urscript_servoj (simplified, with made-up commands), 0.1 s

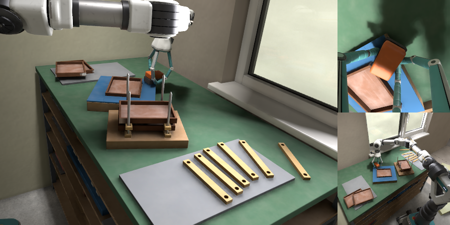R joints 45 89 -46 72 -82 83 -43, 444 -639 857, 5 11 -99, -90 -42 -9, 36, tips 0 -42 199, 5 15 194, -4 15 194. Torso joints 299. Base. Camera -730 -481 1290, 88 -17 -44, -15 -98 8
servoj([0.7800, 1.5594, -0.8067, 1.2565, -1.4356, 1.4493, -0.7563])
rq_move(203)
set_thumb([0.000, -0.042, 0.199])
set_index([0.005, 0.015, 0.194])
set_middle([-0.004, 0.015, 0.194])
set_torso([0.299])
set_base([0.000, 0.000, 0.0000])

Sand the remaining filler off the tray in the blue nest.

servoj([0.7207, 1.6752, -0.8666, 1.3822, -1.3383, 1.3446, -0.7318])
rq_move(224)
set_thumb([0.000, -0.008, 0.190])
set_index([-0.009, -0.005, 0.186])
set_middle([0.009, -0.005, 0.185])
set_base([0.000, 0.000, -0.0012])
